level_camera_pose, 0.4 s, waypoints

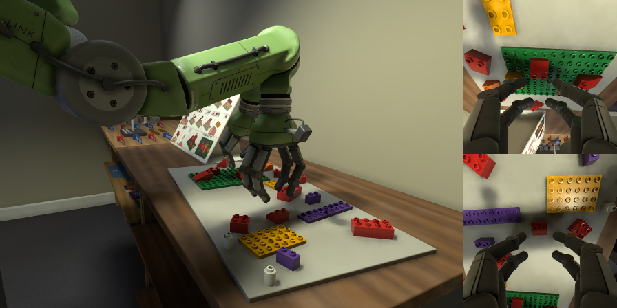R 80 204 565, 0 100 0, -86 0 -51, 42, tips 18 -29 147, 18 29 147, -18 29 146, -18 -29 146. L 22 204 809, -16 92 36, -91 1 -41, 39, tips 18 27 146, 18 -28 147, -18 -18 144, -18 18 144. Base. Camera 1018, 0 23 97, 100 0 0
R520551391500600500414500449042t500500500i500500500m500500500r500500500 L506551452484592536409501459039t500500500i500500500m500500500r500500500 B500500500

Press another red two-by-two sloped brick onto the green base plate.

Rt500499500 L491545470490597523434511426039t501500500i500501500m500491502r500510502
